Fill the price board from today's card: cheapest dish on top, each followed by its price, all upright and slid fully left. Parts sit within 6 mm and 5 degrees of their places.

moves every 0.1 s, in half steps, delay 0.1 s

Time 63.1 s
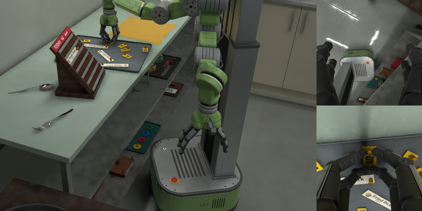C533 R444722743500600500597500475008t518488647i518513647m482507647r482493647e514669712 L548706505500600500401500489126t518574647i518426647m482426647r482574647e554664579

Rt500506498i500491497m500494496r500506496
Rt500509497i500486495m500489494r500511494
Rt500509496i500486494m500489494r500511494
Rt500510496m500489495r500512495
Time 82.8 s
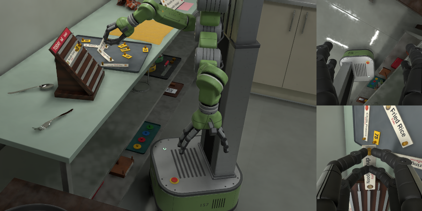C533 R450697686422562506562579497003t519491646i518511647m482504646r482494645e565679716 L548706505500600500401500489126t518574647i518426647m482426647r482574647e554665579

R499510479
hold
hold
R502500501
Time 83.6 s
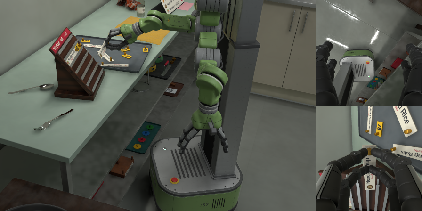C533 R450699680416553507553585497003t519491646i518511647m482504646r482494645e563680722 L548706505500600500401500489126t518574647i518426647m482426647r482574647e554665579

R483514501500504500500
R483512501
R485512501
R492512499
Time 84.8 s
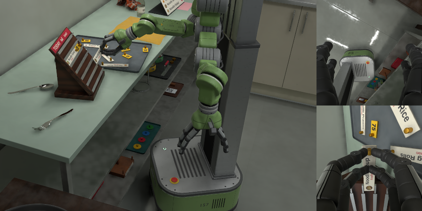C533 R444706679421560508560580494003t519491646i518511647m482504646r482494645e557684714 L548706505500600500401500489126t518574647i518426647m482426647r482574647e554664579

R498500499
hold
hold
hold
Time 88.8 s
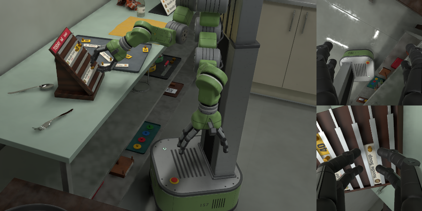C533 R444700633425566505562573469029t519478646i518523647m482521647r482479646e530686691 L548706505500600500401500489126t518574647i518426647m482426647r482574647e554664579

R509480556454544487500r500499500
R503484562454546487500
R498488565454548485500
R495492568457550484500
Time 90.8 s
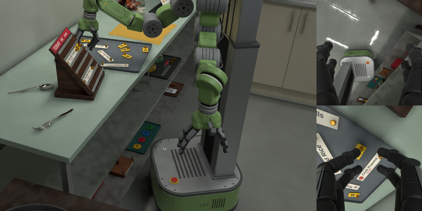C533 R420707687484599500408485465029t519478646i518523647m482523646r482478646e499679697 L548706505500600500401500489126t518574647i518426647m482426647r482574647e554664579

R453522527495560484500
R458520526497554484500
R468514521499540489500
R481508515499524496500
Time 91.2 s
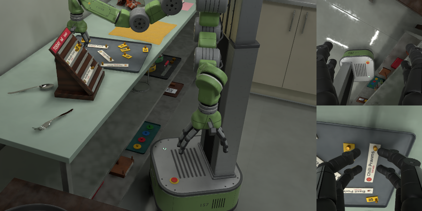C533 R409712693499600500401499513029t519478646i518523647m482523646r482478646e482672698 L548706505500600500401500489126t518574647i518426647m482426647r482574647e554664579

R494502506500512500500
hold
hold
hold
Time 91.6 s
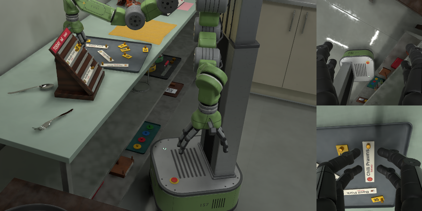C533 R407713695500600500402500522029t519478646i518523647m482523646r482478646e481672699 L548706505500600500401500489126t518574647i518426647m482426647r482574647e554664579

hold
hold
R503510503t500504500i500495500m500496500r500505500
R503522503
R503530503500498500500t500504500i500495500m500496500r500505500
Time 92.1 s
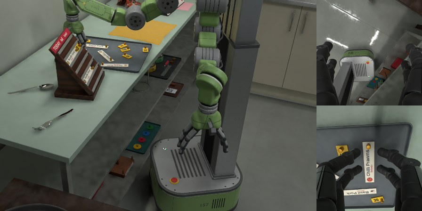C533 R407714695500600500402500522027t519479646i518522647m482522646r482478646e481672699 L548706505500600500401500489126t518574647i518426647m482426647r482574647e554664579

R503530503t500504500i500495500m500496500r500505500
R501526503t500504500i500495500m500496500r500505500
R502518501t500504500i500495500m500496500r500505500
Rt500504500i500495500m500496500r500505500
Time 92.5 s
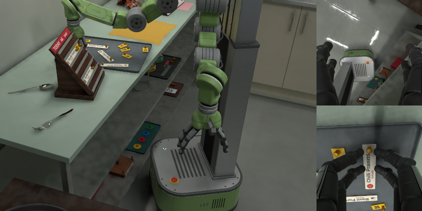C533 R408721695501600500402501521015t519484646i518515647m482517646r482485647e483674699 L548706505500600500401500489126t518574647i518426647m482426647r482574647e554664579

Rt500504500i500495500m500496500r500505500
Rt500504500i500494500m500496500r500505500
Rt500499500i500499499m500495500r500505500
R501500503i500500499m500495500r500505500
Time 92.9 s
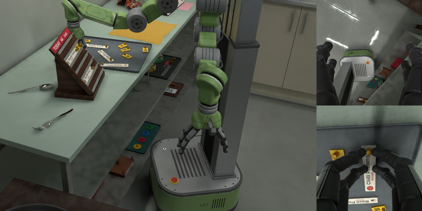C533 R408722695500600500402500521007t519488647i518511648m482512646r482491647e483675699 L548706505500600500401500489126t518574647i518426647m482426647r482574647e554664579

Rm500495500
Rm500495500
Rt500502500i500496499m500497499r500503499
Rt500506498i500491497m500493496r500509496
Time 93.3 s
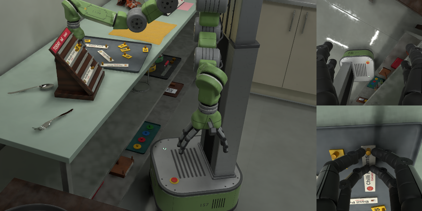C533 R408722695500600500402500521009t519486647i518512647m482507647r482494647e483675699 L548706505500600500401500489126t518574647i518426647m482426647r482574647e554664579

Rt500509496i500486494m500488493r500514493
Rt500510496m500488494r500514493
Rm500488494
R502496501t500511496i500484493m500485493r500516492
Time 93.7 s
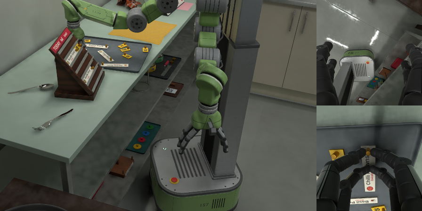C533 R408722695500600500402500521005t519488646i518509646m482507646r482495646e483675699 L548706505500600500401500489126t518574647i518426647m482426647r482574647e554664579

R504488501499498504500t500518491i500475486m500475486r500526484
R506476500500494506500t500521489i500470482m500471482r500530480
R511458499503486511500i500470482m500470482r500530480
R516442497507474519500
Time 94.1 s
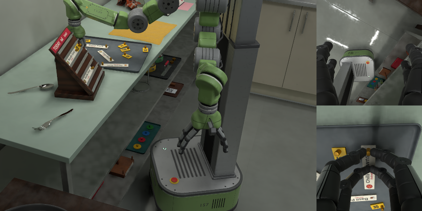C533 R408718695497600500402497517003t519489646i518509646m482506646r482496646e484676699 L548706505500600500401500489126t518574647i518426647m482426647r482574647e554664579

R525444495510458522500i500470482
R531454495512446521500
R533466496515440519500
R533478496515438518500
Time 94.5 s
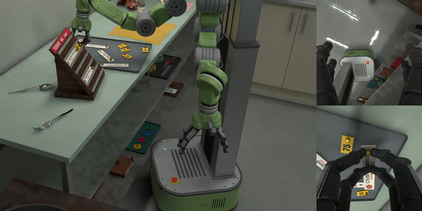C533 R413707694479598504403480483003t519489646i518509646m482506646r482496646e493679698 L548706505500600500401500489126t518574647i518426647m482426647r482574647e554664579

R533488496518438514500
R535492496520438515500e558514502
R537494495522440516500
R537498495523440514500
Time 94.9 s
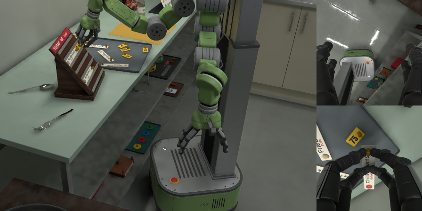C533 R420704692465594505425475438003t519489646i518509646m482506646r482496646e506684698 L548706505500600500401500489126t518574647i518426647m482426647r482574647e554664579

R539500496525440514500
R541498496527442515500
R543500497529444514500
R544500495531444514500
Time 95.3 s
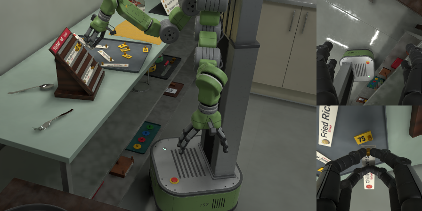C533 R428704691453588504463485408003t519489646i518509646m482506646r482496646e521688699 L548706505500600500401500489126t518574647i518426647m482426647r482574647e554664579

R544502495533444515500
R545500496532446517500
R547500496535448515500
R545500496537448516500
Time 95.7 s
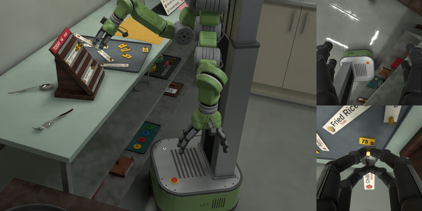C533 R438704690441581503505508400003t519489646i518509646m482506646r482496646e538690702 L548706505500600500401500489126t518574647i518426647m482426647r482574647e554664579

R544498493539450517500
R544498493541452517500
R542500493543454516500
R538500491545456517500
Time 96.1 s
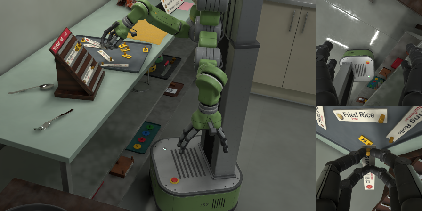C533 R448703688430571503541544420003t519489646i518509646m482506646r482496646e559688710 L548706505500600500401500489126t518574647i518426647m482426647r482574647e554664579

R535502488548456515500
R532504485548458515500
R524506483550462514500
R517510480551466512500
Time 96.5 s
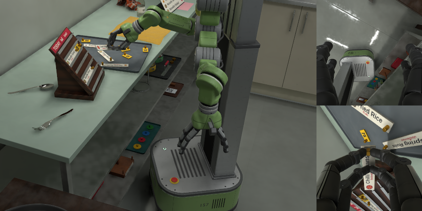C533 R454703685422562503553569452003t519489646i518509646m482506646r482496646e567685718 L548706505500600500401500489126t518574647i518426647m482426647r482574647e554664579

R511512480547472511500
R506510483541478509500
R500508485532484506500
R499506491520490502500
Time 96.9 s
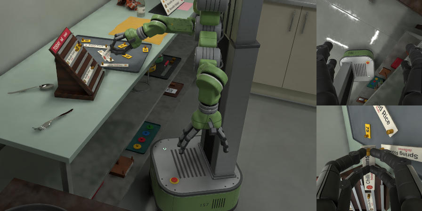C533 R456705681416554507554584489003t519489646i518509646m482506646r482496646e566684726 L548706505500600500401500489126t518574647i518426647m482426647r482574647e554664579

hold
hold
R502500501500500500500
hold
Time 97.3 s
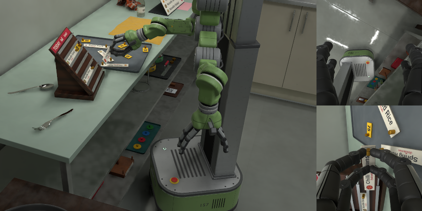C533 R456706680416553508553585496003t519489646i518509646m482506646r482496646e564684727 L548706505500600500401500489126t518574647i518426647m482426647r482574647e554664579

hold
R493506502
R486514504500502500500
R484516503500504500500
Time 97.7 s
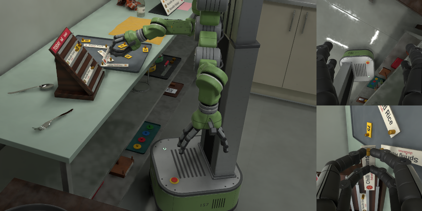C533 R455707680416553508553585497003t519489646i518509646m482506646r482496646e564684727 L548706505500600500401500489126t518574647i518426647m482426647r482574647e554664579

R482514503
R484514503499502502500
R487514500
R494512500498500499500
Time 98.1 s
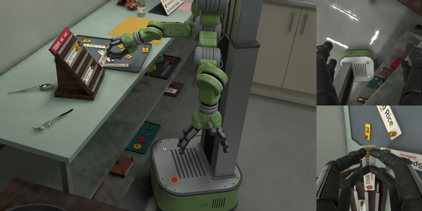C533 R451710680416553510553585496003t519489646i518509646m482506646r482496646e563686724 L548706505500600500401500489126t518574647i518426647m482426647r482574647e554664579

R500512500499500497500
R504510501
R503508499501500498500
R498506499500500494500
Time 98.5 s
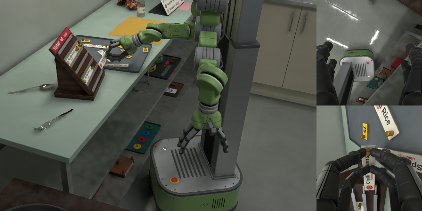C533 R451713680416554510554584495003t519489646i518509646m482506646r482496646e562686723 L548706505500600500401500489126t518574647i518426647m482426647r482574647e554664579

R494500498497500489500
R492498498497500489500
R493498496497500489500
hold
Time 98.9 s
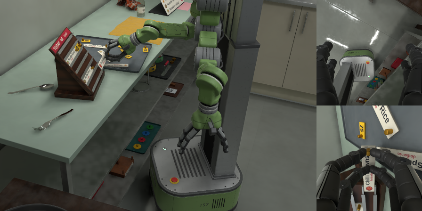C533 R450713679421561509561579494003t519489646i518509646m482506646r482496646e560687719 L548706505500600500401500489126t518574647i518426647m482426647r482574647e554664579

R500498500
R499498502
hold
R500500500
R501500492
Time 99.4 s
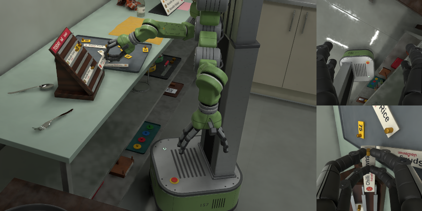C533 R449713678422562509561579494003t519489646i518509646m482506646r482496646e559687718 L548706505500600500401500489126t518574647i518426647m482426647r482574647e554664579

R498500480
R496498467498498499500
R496498455498496499500
R493500437
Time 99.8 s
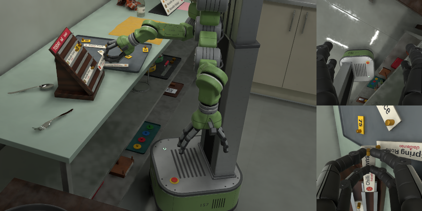C533 R449713674422562508561579494003t519489646i518509646m482506646r482496646e556688718 L548706505500600500401500489126t518574647i518426647m482426647r482574647e554664579

R490498419
R490498406
R491500403
R492500401
